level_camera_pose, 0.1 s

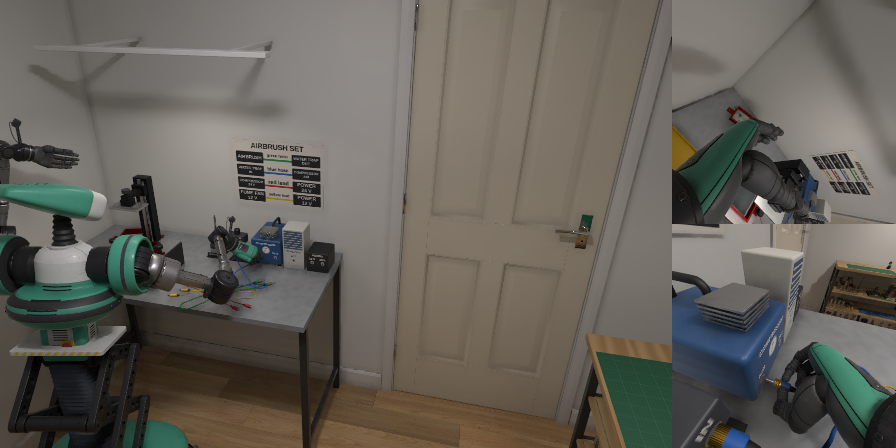R -349 1058 1898, 12 86 49, 97 0 -25, 2, tips 17 34 107, 18 56 109, 7 45 64, -10 43 56, -22 42 51. L -1004 567 1843, 95 15 27, 31 -43 -85, 96, tips 15 12 123, 21 -106 124, 4 -106 125, -13 -107 122, -28 -104 102. Base. Camera 1097, 0 42 91, 100 0 0
R413764725512586549597500475002t500500500i500500500m500500500r500500500l500500500 L249642711595515527531457415096t500500500i500500500m500500500r500500500l500500500 B500500500

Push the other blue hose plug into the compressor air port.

R413764726513586549597500475000t500506497i501494497r499500500
